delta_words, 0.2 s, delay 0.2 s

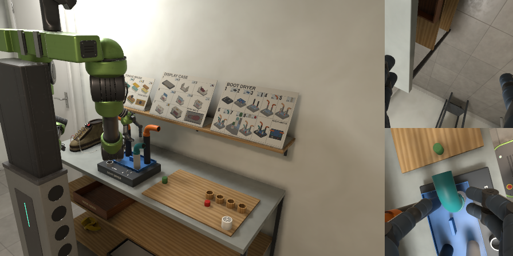R -308 628 1508, 38 91 -14, -69 18 -70, 42, tips 0 -30 145, 12 29 146, -12 29 147. L -809 773 1515, -21 90 38, -35 29 -89, 126, tips 0 75 145, 12 -74 147, -12 -74 147. Base. Camera 1700, 1 35 94, 100 -4 0

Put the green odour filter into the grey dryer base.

R right 85 down 40 near 71 tipaway 22 cw 25 tipleft 15 open 1t500500500i500500500m500500500 L right 0 tipaway 0 B500500500
